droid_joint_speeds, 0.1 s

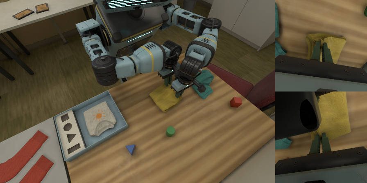R joints 138 12 -96 103 92 -89 91, 477 -1 830, 15 -7 -99, -2 -100 7, 8. L joints 131 10 -89 77 96 -89 -113, 569 -1 830, 0 -7 -100, 0 -100 7, 8. Torso joints 256. Base. Camera 813 -358 1456, -51 24 -83, 52 85 -6

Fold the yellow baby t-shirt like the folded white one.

[0.13, 0.05, 0.00, 0.02, 0.12, -0.01, -0.04, 0.94, 0.06, -0.07, 0.05, -0.09, 0.04, -0.07, -0.01, 0.96, -0.004, 0.000, 0.000, 0.00]
